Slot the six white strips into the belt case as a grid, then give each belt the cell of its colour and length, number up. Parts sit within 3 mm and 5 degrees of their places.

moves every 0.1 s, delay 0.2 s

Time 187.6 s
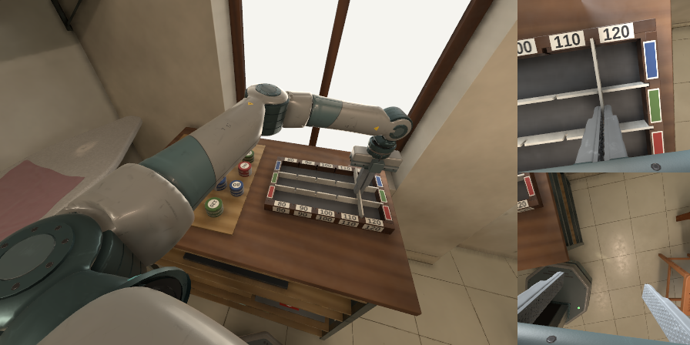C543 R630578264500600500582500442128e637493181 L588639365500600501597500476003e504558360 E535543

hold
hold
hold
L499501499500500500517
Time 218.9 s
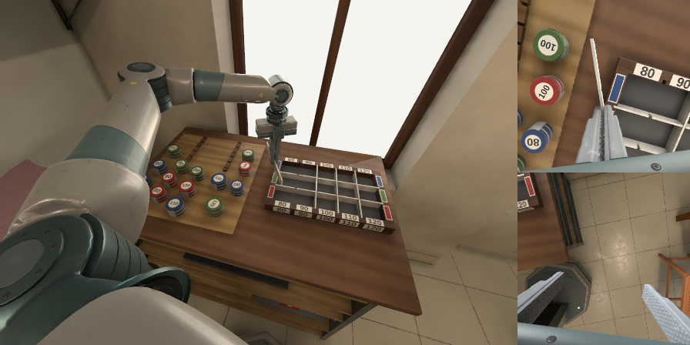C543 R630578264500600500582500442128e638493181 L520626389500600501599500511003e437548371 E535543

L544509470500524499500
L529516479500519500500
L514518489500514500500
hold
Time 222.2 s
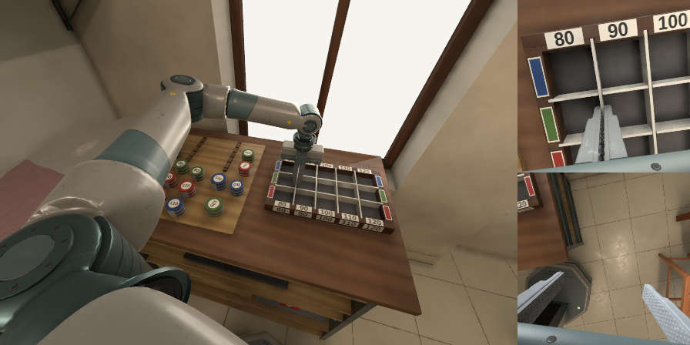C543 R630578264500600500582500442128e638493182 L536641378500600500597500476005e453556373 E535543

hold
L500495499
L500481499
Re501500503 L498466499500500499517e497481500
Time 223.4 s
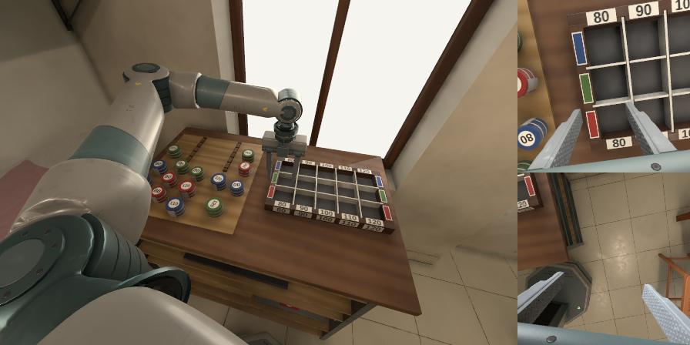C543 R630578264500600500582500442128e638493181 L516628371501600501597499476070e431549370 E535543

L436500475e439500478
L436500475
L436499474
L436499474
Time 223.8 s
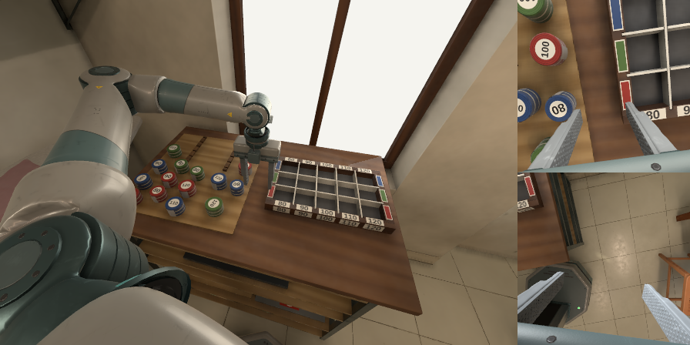C543 R630578265500600500582500442128e638493181 L495627363501600501597499476070e410549363 E535544

L436499474
L438499475
L445501478
L455502482
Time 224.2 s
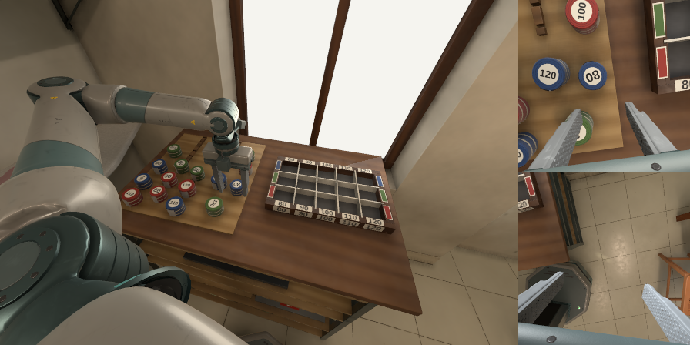C543 R630578265500600500582500442128e638493181 L475627355501600501597499476070e390552352 E535543

L471502488
hold
hold
hold
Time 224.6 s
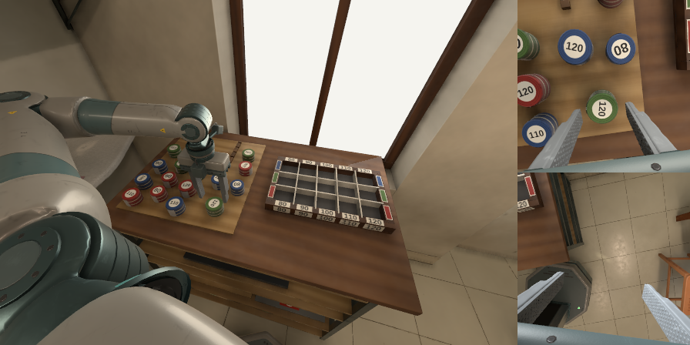C543 R630578265500600500582500442128e638493182 L464628351501600501597499476070e379554343 E535543

hold
hold
hold
hold
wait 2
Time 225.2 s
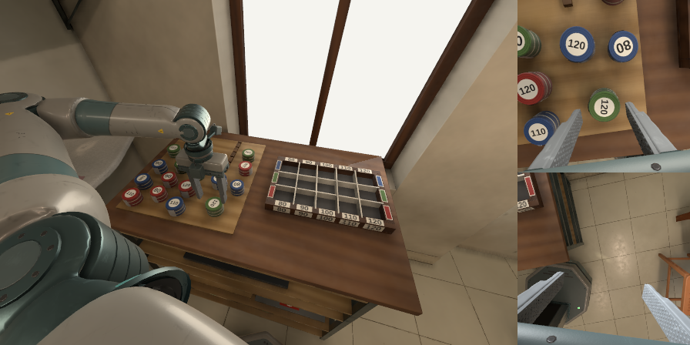C543 R630578265500600500582500442128e638493182 L464628351501600500597500476070e379554342 E535543

L501507499
L501515500
L501521500
L501521500
L500516499
L500511499
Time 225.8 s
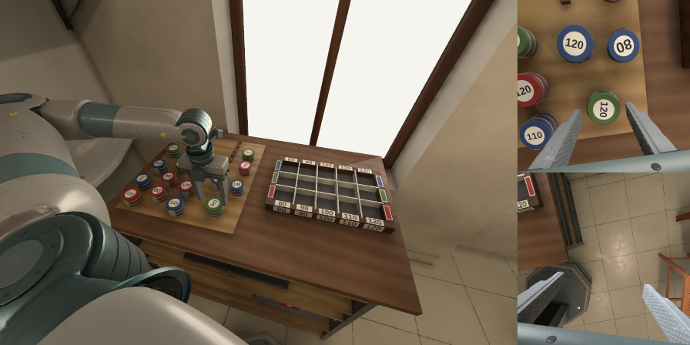C543 R630578265500600500582500442128e638493182 L464633351500600500597500476070e380555343 E535543

hold
hold
hold
hold
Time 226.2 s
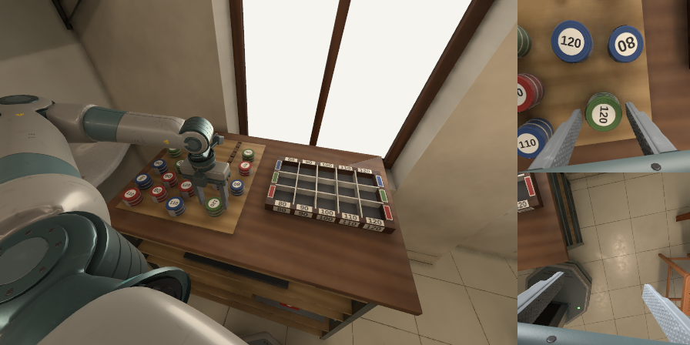C543 R630578265500600500582500442128e638493182 L464636351500600500597500476070e380556343 E535543

L500499499500500500479
hold
hold
hold
L500495499
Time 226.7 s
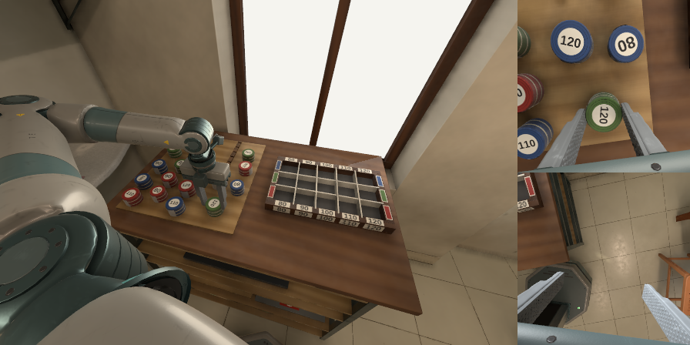C543 R630578265500600500582500442128e638493182 L464637351500600500597500476057e380556343 E535543

L500487499
L500476499500500500490e500493499
L500467499e499491498
L499467499e500491499
L500477499e501494500
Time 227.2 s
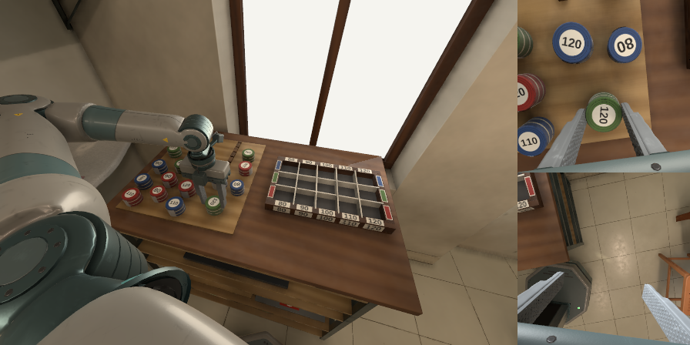C543 R630578265500600500582500442128e638493182 L464633351500600500597500476057e380555343 E535544

hold
hold
hold
hold
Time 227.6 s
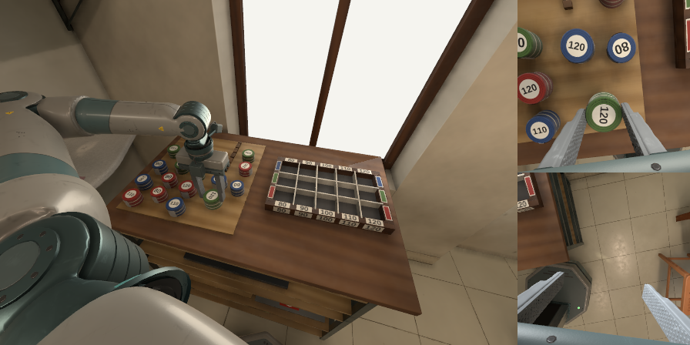C543 R630578265500600500582500442128e638493182 L464626351501600500597500476057e380554343 E535543

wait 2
L515491500500495500500
L532484502500489500500
L552481504500482500500
L565484506500476500500
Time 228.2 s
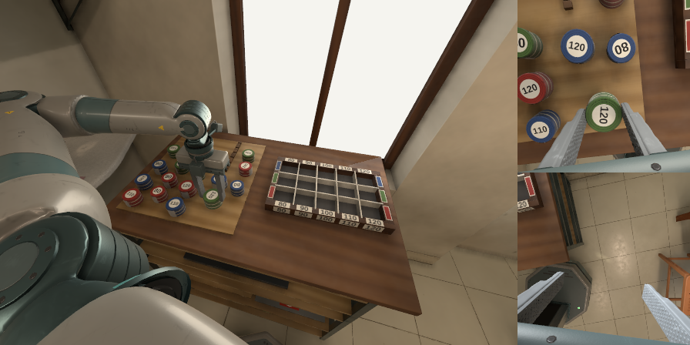C543 R630578265500600500582500442128e639493182 L466625351501600500598499478057e383553346 E535543

L573490506500473500500e576484548
L576494506500471500500e581485544
L577497505500471500500e581486538
L576499505501471499500e580490531
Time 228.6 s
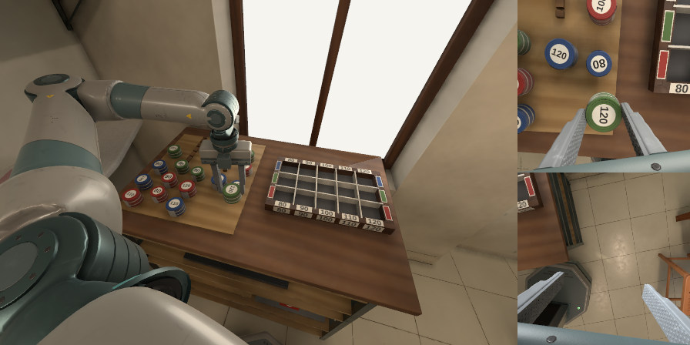C543 R630579265500600500582500442128e638493182 L486621353500600500600500503057e405548361 E535544

L576499506501471499500e579493525
L577498506501471499500e579494520
L577499506501471499500e579495515
L577499506501471499500e579496510
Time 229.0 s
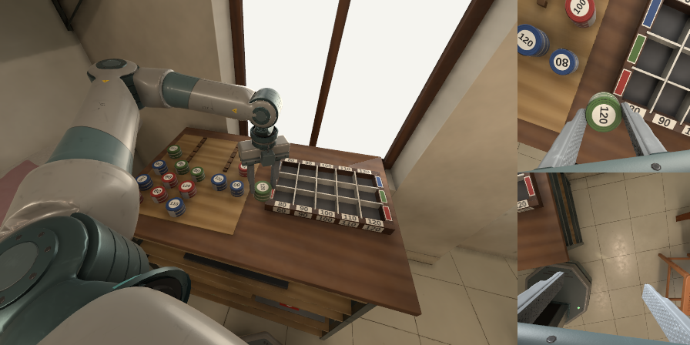C543 R630579265500600500582500442128e638493182 L510621355499600500594501534057e430545370 E535543

L576499506501471499500e578497505
L576498506500471499500
L576498507500471499500
L576498507501471499500
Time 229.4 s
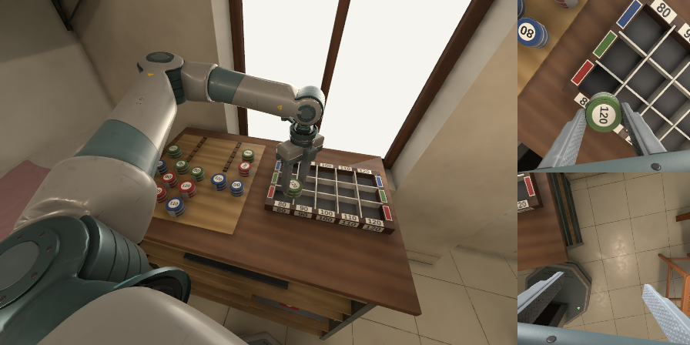C543 R630578264500600500582500442128e638493181 L534620357499600500578501562057e455543372 E535543

L576499507501471499500
L576499507501471499500
L576499507501470499500
L576499507501470499500
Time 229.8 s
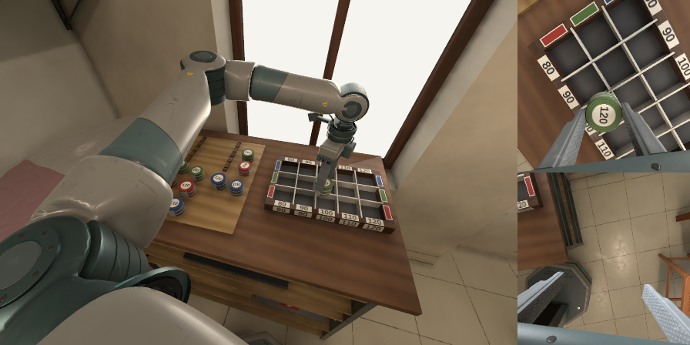C543 R630578264500600500582500442128e637493181 L559620359499600500555501584057e478543369 E535543

L575499507501471499500
L572499507501472499500
L558503506501475499500
L541509505501479499500
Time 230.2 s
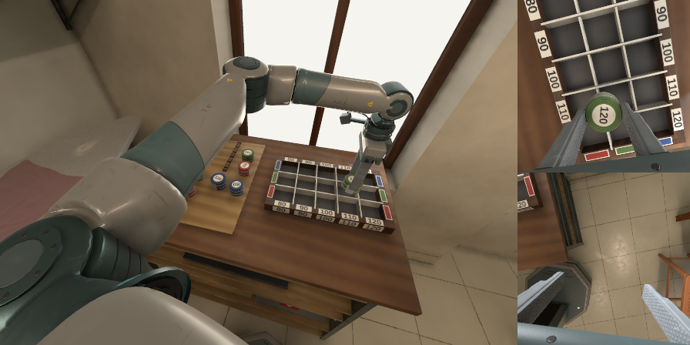C543 R630578264500600500582500442128e637493181 L583620361499600499525501597057e502545361 E535543

L522519504501486499500
L509527503
L501533502501497499500
L499534500
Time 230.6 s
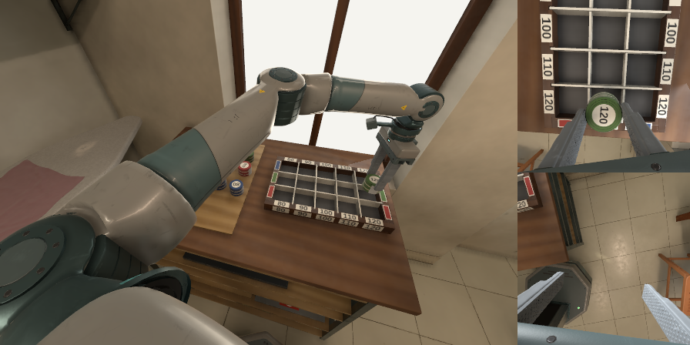C543 R630578264500600500582500442128e637493181 L597624363499600499503501600057e512549355 E535543

L499527499
L499518499
L499509500
L498503500
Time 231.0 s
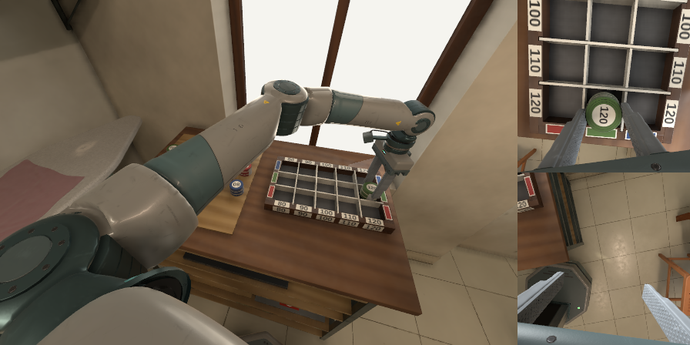C543 R630578264500600500582500442128e637493181 L597634363500600500502500600057e513555354 E535543

hold
hold
hold
hold
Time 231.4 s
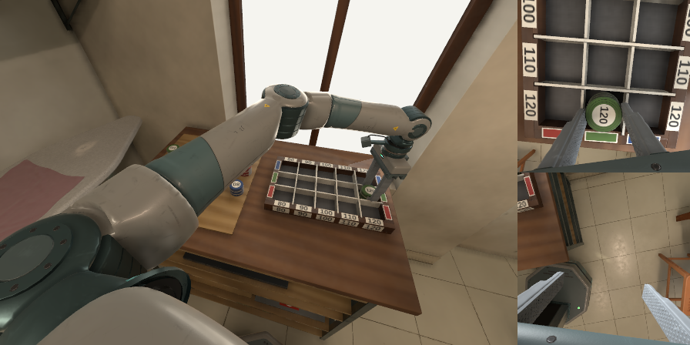C543 R630578264500600500582500442128e637493181 L597636363500600500502500600057e513555355 E535543

hold
hold
hold
L497499500
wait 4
L499499499500500500510
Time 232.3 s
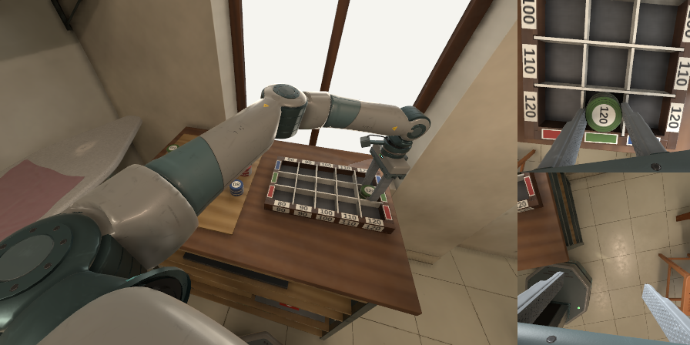C543 R630578264500600500582500442128e637493181 L597636363500600500502500600057e513555355 E535543

L499499499500500500508
hold
hold
L498492500
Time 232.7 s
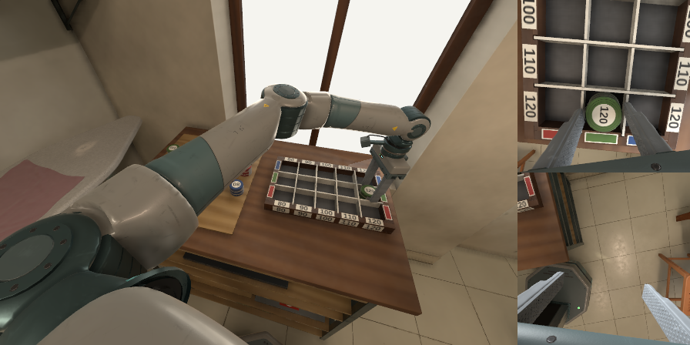C543 R630578264500600500582500442128e637493181 L597636363500600500502500600065e513555355 E535543

L498480500e501487499
L491473502
L478474506
L461483511
L447490517
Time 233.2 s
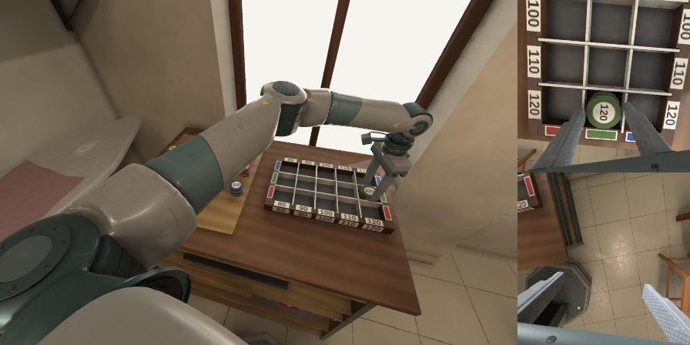C543 R630579264500600500582500442128e637493182 L596632363500600500502500600065e510552356 E535543

L437495520
L432497521
L430499520
L430499520
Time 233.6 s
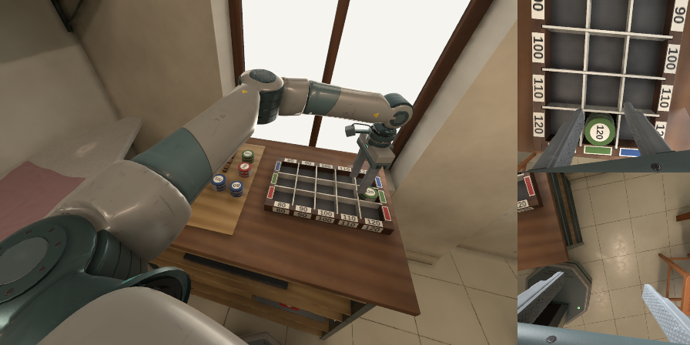C543 R630579264500600500582500442128e638493182 L580629368500600501502499600065e493549365 E535543

L431499520
L431499521
L431499521e437496508
L430499520
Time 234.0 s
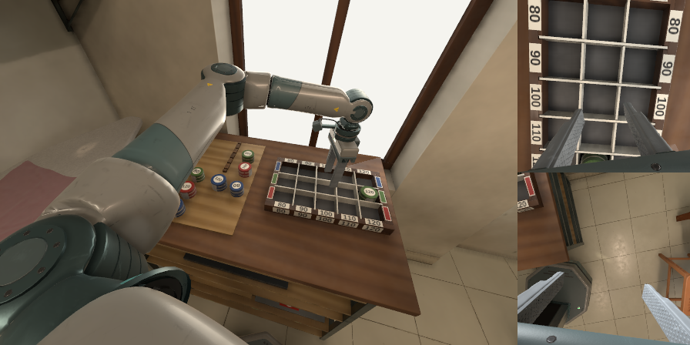C543 R630579264500600500582500442128e638493181 L559629375500600501502499600065e471549371 E535543

L430499520
L430499520
L431499521
L431500521
